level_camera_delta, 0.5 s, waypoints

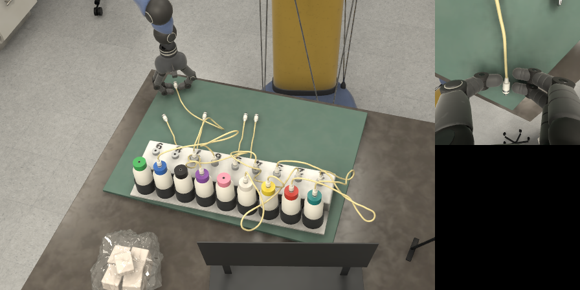R -277 1535 1553, 0 100 0, -98 0 -18, 17, tips 0 -21 158, 15 18 160, -15 19 160. Base. Camera 1548, -6 77 64, 100 8 0

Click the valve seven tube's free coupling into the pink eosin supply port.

R500502500500500500487t500506500i500491500m500493500 B500500500
